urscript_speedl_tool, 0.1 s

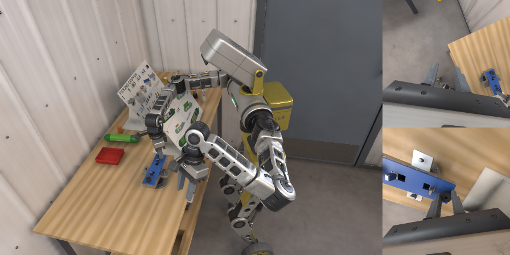R -222 933 944, 1 100 0, -35 1 94, 24. L -72 700 537, -25 95 -21, -62 1 79, 37. Base. Camera 1883, -5 63 77, 100 7 0

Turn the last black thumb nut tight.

speedl(in_tool([0.001, 0.000, 0.000, 0.01, -0.05, 2.02]), a=5) # right
rq_move(255) # right
speedl(in_tool([0.000, 0.000, 0.000, 0.00, 0.00, 0.00]), a=5) # left
rq_move(169) # left
set_base([0.000, 0.000, 0.00])
